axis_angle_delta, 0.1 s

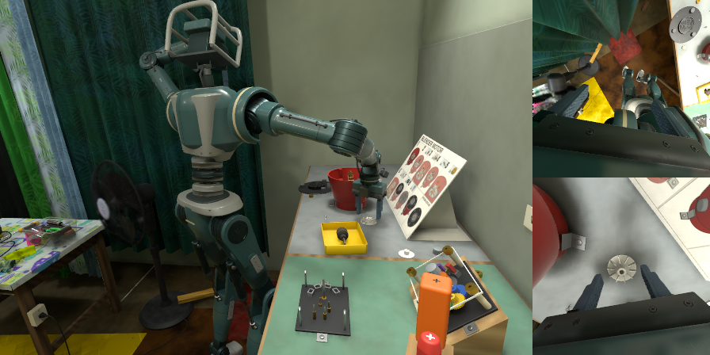R 349 -454 36, 0 1 -100, 7 -100 -1, 66. L 247 252 523, 0 0 -100, 0 -100 0, 110. Base. Camera -627 -983 541, 64 70 -30, 72 -69 -8

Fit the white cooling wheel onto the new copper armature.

right position: 0.0 0.0 -1.1
base: 0.0 0.0 0.0
